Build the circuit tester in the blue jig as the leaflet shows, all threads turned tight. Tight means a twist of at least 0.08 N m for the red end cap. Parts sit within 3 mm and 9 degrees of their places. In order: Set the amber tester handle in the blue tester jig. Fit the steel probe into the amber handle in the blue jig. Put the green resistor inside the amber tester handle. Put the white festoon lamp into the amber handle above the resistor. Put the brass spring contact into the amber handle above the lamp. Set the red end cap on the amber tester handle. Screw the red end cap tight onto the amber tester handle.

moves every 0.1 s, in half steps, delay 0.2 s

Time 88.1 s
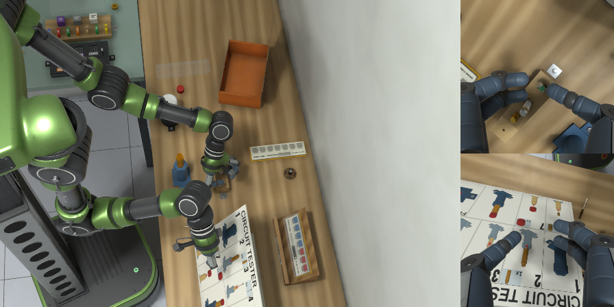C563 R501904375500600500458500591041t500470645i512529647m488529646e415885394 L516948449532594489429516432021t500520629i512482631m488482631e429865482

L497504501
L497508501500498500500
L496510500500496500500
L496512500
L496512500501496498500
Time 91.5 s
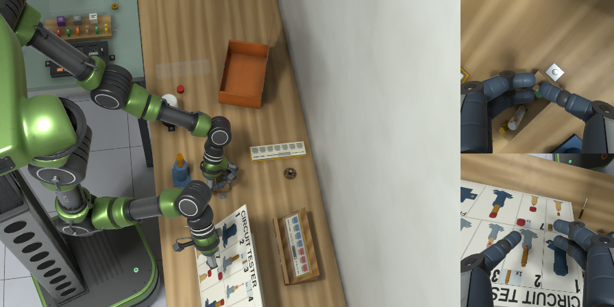C563 R501904375500600500458500591041t500470645i512529647m488529646e415885394 L515955449533594490431517429003t500510630i512491631m488490632e432863481

Lt500497498i500500499m500504497
Lt500496498i500500499
Li500501499
Lm500505497
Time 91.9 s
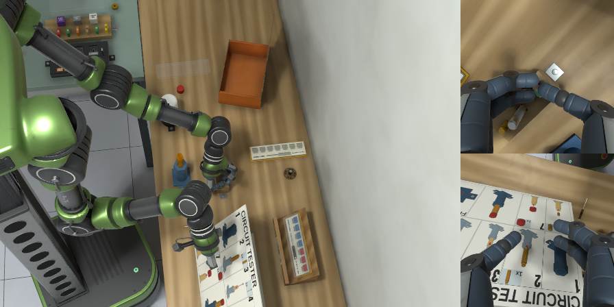C563 R501904375500600500458500591041t500470645i512529647m488529646e415885394 L515955449533594490431517429000t500509629i512493630m488491632e432863481

hold
L497500501
hold
hold
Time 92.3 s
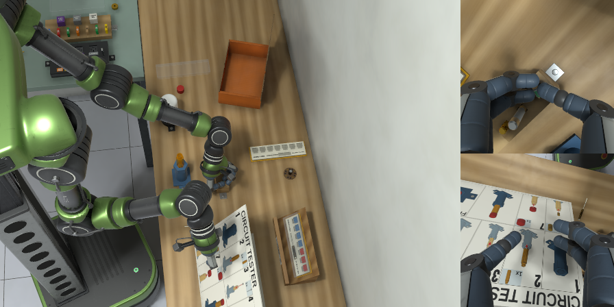C563 R501904375500600500458500591041t500470645i512529647m488529646e415885394 L515955449533594490431517429000t500508629i512494629m488490632e432863481

hold
hold
Lt500499499
Lt500499500i500500501
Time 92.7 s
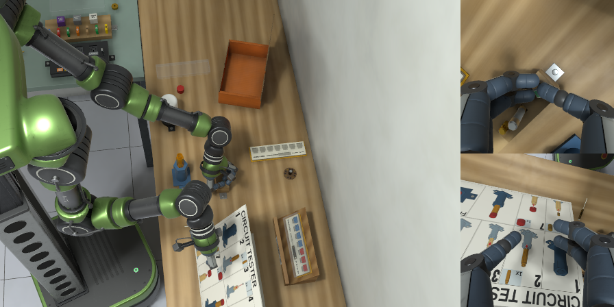C563 R500904375500600500458500591041t500470645i512529647m488529646e415885394 L515955449533594490431517429000t500508629i512494629m488490632e432863481

hold
Lt500499500m500504497
hold
hold
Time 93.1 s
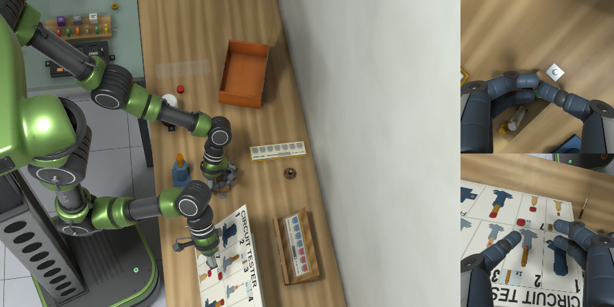C563 R501904375500600500458500591041t500470645i512529647m488529646e415885394 L515955449533594490431517429000t500509629i512493630m488491632e432863481

L497494501
L497488501
L497480501
L496476500
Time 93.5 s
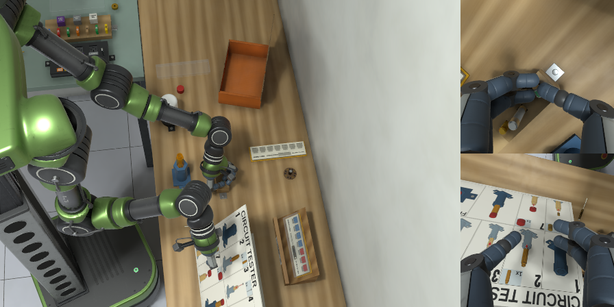C563 R501904375500600500458500591041t500470645i512529647m488529646e415885394 L515955449533594490431517429000t500509629i512493630m488490632e431863481

L496472500
L496468500499500497500
L492456493491502486500
L484442487483504472500
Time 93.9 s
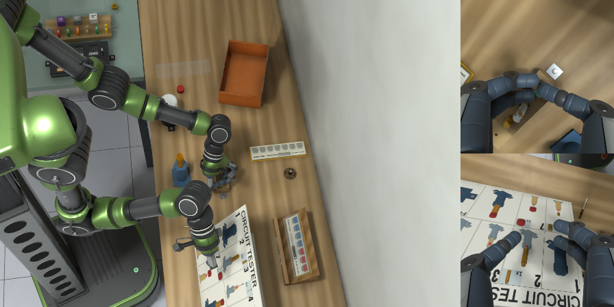C563 R501904375500600500458500591041t500470645i512529647m488529646e415885394 L515951449533594490431517429000t500509629i512493630m488490632e429865481

L477426482475506460500
L468414483473506453500m500505497
L459408488473504449500
L454410492474502445500t500498499i500500499
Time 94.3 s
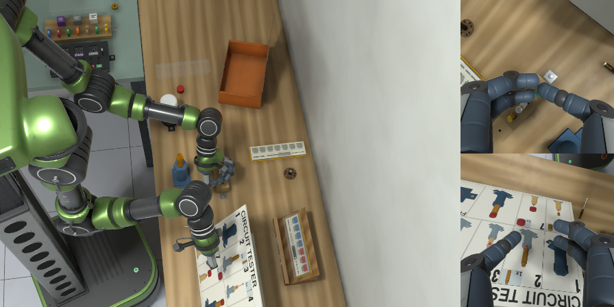C563 R501904375500600500458500591041t500470645i512529647m488529646e415885394 L513940447549584479433521429000t500509629i512493630m488490632e413876485

L448416501478500442500i500501499m500506496
L443424508480500441500
L435438517482496441500
L428452525487494441500
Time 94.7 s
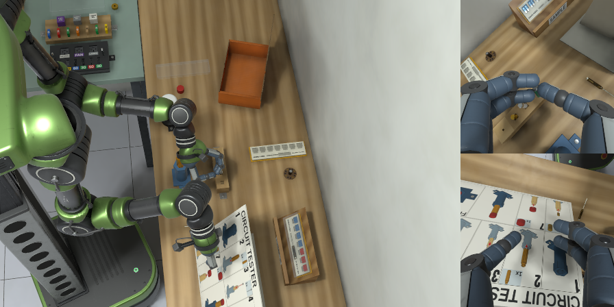C563 R500904375500600500458500591041t500470645i512529647m488529646e415885394 L506926446572562469441532426000t500509629i512494629m488490632e391884489

L418470532489490440500
L414482539493488441500
L411496545496486445500
L414504548498484450500
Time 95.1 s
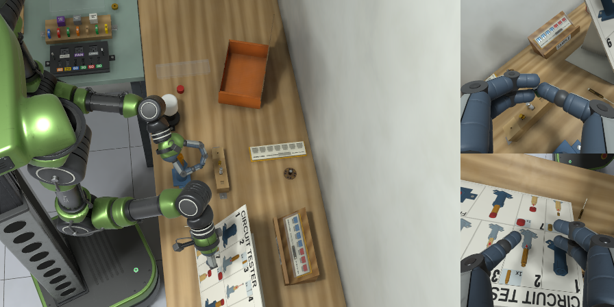C563 R500904375500600500458500591041t500470645i512529647m488529646e415885394 L494919450589533469456544421000t500509629i512494629m488490632e367885492

L424508545502484458500
L436508537502486467500
L458506524502490479500
L478504513
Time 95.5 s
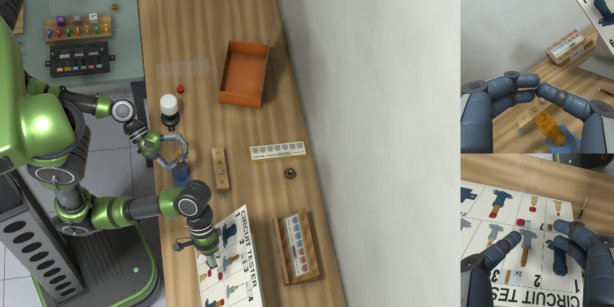C563 R500904375500600500458500591041t500470645i512529647m488529646e415885394 L482919458597509477475552418000t500509629i512494629m488490632e349883494

hold
hold
hold
hold
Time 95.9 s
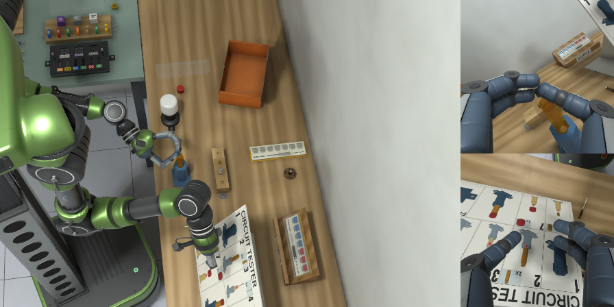C563 R500904375500600500458500591041t500470645i512529647m488529646e415885394 L479920459598505479480554418000t500509629i512494629m488490632e346882494

hold
L496506499502500501500
L496510499503500503500
L496514499505500504500
L498514499
L498512499
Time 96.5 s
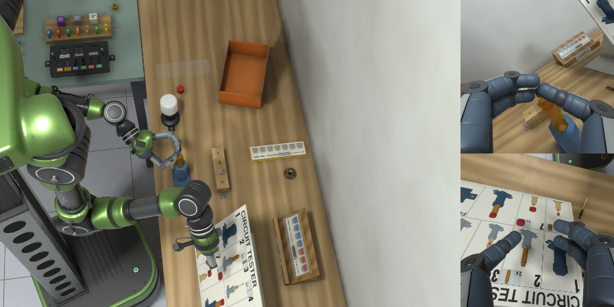C563 R500904375500600500458500591041t500470645i512529647m488529646e415885394 L479921459598506479479554419000t500509629i512494629m488490632e346882494

L498510499
hold
hold
hold
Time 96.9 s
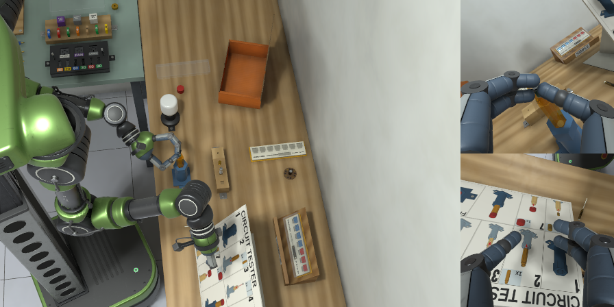C563 R500904375500600500458500591041t500470645i512529647m488529646e415885394 L479923459597508479478555419000t500509629i512494629m488490632e347882494

Lt500499500m500505497
Lm500502499
Lt500501500i500499500m500499500
Lt500502500i500497500m500498500
Lt500504500i500496500m500496500
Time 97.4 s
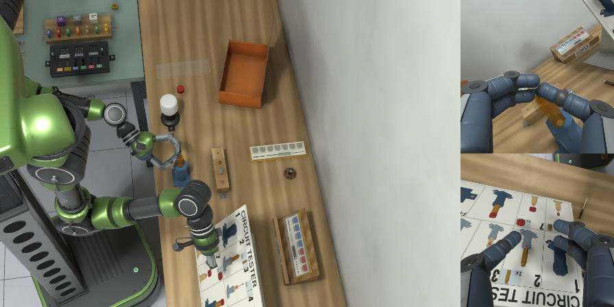C563 R500904375500600500458500591041t500470645i512529647m488529646e415885394 L479923459598508479478555419000t500509629i512494629m488490632e347882494

Lt500505500i500495500m500495500
Lt500512500i500490501m500492499
Lt500509500i500490501
hold
